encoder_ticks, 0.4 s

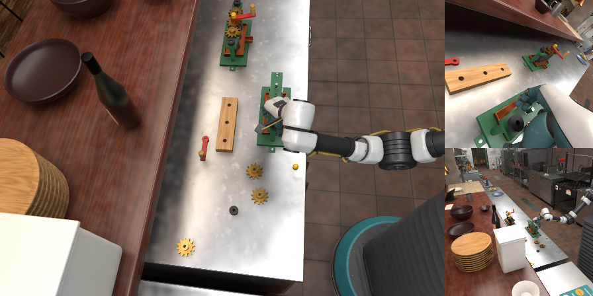R joints 38 11 78 -25 -98 57, 553 -408 129, 0 0 -100, 34 -94 0, 65, tips 15 6 124, 23 86 126, 6 86 125, -10 41 62, -22 40 56. Torso joints 410. Base. Camera 641 140 1078, 8 -45 -89, -99 4 -11
2477,2172,2933,1767,938,2700,65,15,6,124,23,86,126,6,86,125,-10,41,62,-22,40,56,410,0,0,2048

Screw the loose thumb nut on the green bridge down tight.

2395,2267,3078,2030,1030,2393,65,15,7,124,23,87,126,6,86,125,-10,41,65,-21,40,59,410,0,0,2048
